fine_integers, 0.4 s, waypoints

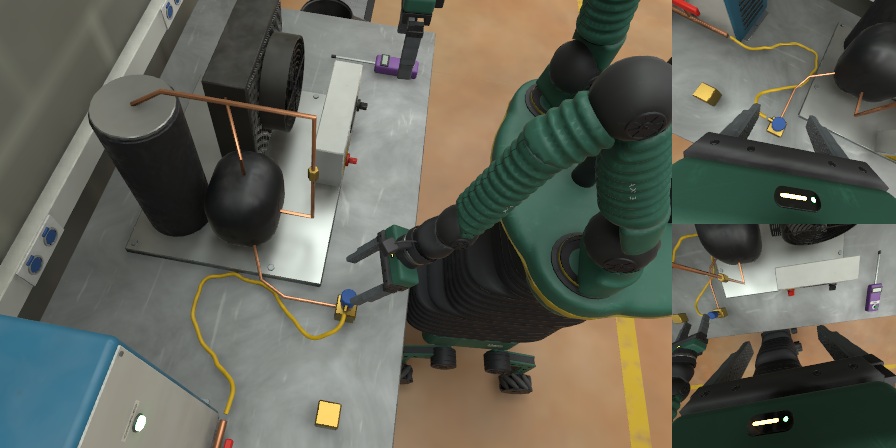R 430 -132 499, 0 0 -100, 0 -100 0, 110. L 476 218 217, 57 8 -82, 14 -99 0, 80. Camera 539 575 1097, -1 -48 -88, -100 -7 5
42997,-13233,49920,31415,6,-42,11000,47645,21761,21677,-29495,-2096,-9309,7964

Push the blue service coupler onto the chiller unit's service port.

43032,-13159,49902,31413,6,-19,11000,47698,21785,23137,-29516,-2062,-9253,7964
